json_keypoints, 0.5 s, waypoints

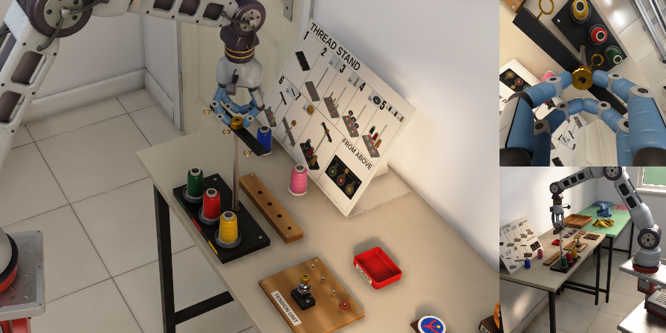R 464 -562 277, 0 0 -100, 36 93 0, 21, tips 18 -19 146, 18 18 146, -18 6 141, -18 -5 141. Camera -892 -281 1363, 73 -17 -66, -20 -98 3
{"arm": {"points": [463.8, -561.8, 397.1, 456.6, -581.3, 277.1, 471.6, -543.0, 277.0], "thumb": [18.4, -18.9, 146.0], "index": [18.4, 18.3, 146.0], "middle": [-18.4, 5.6, 141.3], "ring": [-18.4, -5.2, 141.4]}}

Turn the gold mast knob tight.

{"arm": {"points": [447.5, -572.6, 397.2, 434.6, -573.2, 277.1, 461.2, -573.0, 277.2], "thumb": [18.3, -7.5, 142.0], "index": [18.4, 2.1, 140.2], "middle": [-18.4, 3.7, 140.8], "ring": [-18.4, -3.3, 140.9]}}
